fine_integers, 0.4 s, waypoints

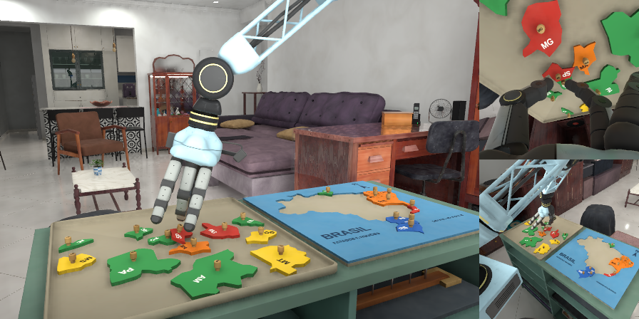R 750 122 75, 14 19 -97, -71 70 3, 20, tips 0 -23 176, 30 125 157, 0 21 178, -30 125 157. Base. Camera 102 550 326, 73 -66 -19, -67 -74 -1
75009,12245,7535,-11286,27022,1788,2030,0,-2287,17601,3034,12462,15711,0,2073,17799,-3034,12470,15671,0,0,0

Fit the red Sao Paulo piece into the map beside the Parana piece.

75592,12813,4500,-11220,26882,1822,2018,0,-2304,17597,3034,12486,15704,0,1998,17791,-3034,12452,15700,0,-1,-5
